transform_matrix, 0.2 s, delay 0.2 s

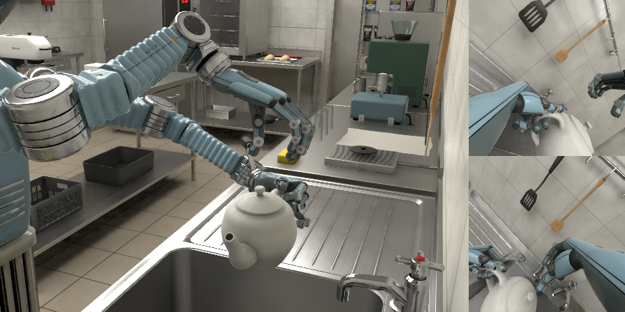R 585 178 1208, 0 -6 -100, 99 17 -1, 49, tips 16 56 128, 25 122 127, 6 122 127, -11 123 122, -27 126 106. L 586 254 1074, -8 -100 2, -100 8 -1, 0, tips 50 -88 120, 18 -61 102, 5 -56 92, -10 -58 59, -27 -109 107. Camera 831 -616 1456, -35 88 -30, 93 38 2
right matrix: -0.167 0.986 -0.001 0.585 0.984 0.167 -0.063 0.178 -0.062 -0.012 -0.998 1.208; gripper: 0.049; thumb: 0.016 0.056 0.128; index: 0.025 0.122 0.127; middle: 0.006 0.122 0.127; ring: -0.011 0.123 0.122; little: -0.027 0.126 0.106
left matrix: -0.005 -0.997 -0.080 0.586 0.019 0.079 -0.997 0.254 1.000 -0.007 0.019 1.074; gripper: 0.000; thumb: 0.050 -0.088 0.120; index: 0.018 -0.061 0.102; middle: 0.005 -0.056 0.092; ring: -0.010 -0.058 0.059; little: -0.027 -0.109 0.107

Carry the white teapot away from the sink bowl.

right matrix: -0.169 0.986 0.000 0.584 0.984 0.168 -0.063 0.178 -0.062 -0.011 -0.998 1.207; gripper: 0.050
left matrix: 0.010 -0.997 -0.076 0.586 0.055 0.077 -0.996 0.254 0.998 0.006 0.056 1.077; thumb: 0.045 -0.090 0.120; index: 0.017 -0.058 0.096; middle: 0.005 -0.058 0.089; ring: -0.010 -0.059 0.067
